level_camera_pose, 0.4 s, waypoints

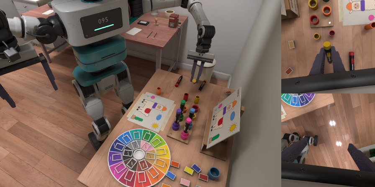R -378 423 438, 0 100 0, -81 0 -58, 128. L 287 644 763, -9 97 -22, -92 0 38, 19. Base. Camera 759, -2 70 72, 100 2 0
R406606360500600500419500442128 L572661441491597478408500538019 B500500500

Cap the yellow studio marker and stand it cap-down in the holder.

L574651429475566429405499533000
